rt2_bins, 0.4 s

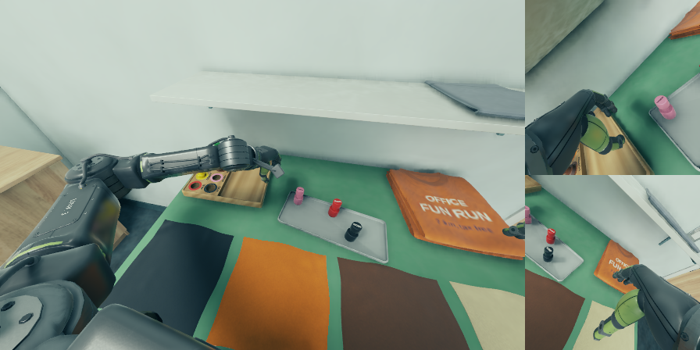R 343 -359 224, 0 0 -100, 100 0 0, 96, tips 15 -12 123, 21 106 124, 4 106 125, -13 107 122, -28 104 102. L 533 138 120, 26 -6 -96, -94 23 -26, 45, tips 15 -17 124, 24 -77 126, 6 -76 125, -10 -40 66, -22 -39 59. Base. Head 18 42. Camera 100 25 513, 71 23 -67, 31 -95 0

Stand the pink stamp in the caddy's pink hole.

0 128 128 128 128 128 128 0 128 128 128 128 128 128 128 128 128 128 128 128 128 128 128 129 69 128 128 130 107 136 128 128 128 128 128 128 128 128 128 128 128 128 128 128 128 128 128 128 128 128
